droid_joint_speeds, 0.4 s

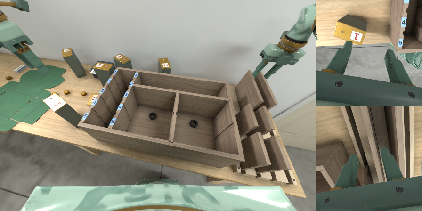R joints 103 56 -94 65 -122 110 -15, 560 -464 214, 0 2 -100, -21 -98 -2, 40. L joints 123 67 -96 101 151 -131 55, 453 378 329, 0 -1 -100, -47 -88 1, 58. Torso joints 308. Base. Head 0 54. Camera 151 0 547, 58 0 -81, 0 -100 0

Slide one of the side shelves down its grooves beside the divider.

[-0.23, 0.05, 0.05, 0.04, 0.06, -0.25, 0.09, 0.64, 0.00, 0.00, 0.00, 0.00, 0.00, 0.00, 0.00, 0.48, 0.000, 0.000, 0.000, 0.000, 0.00, 0.00]
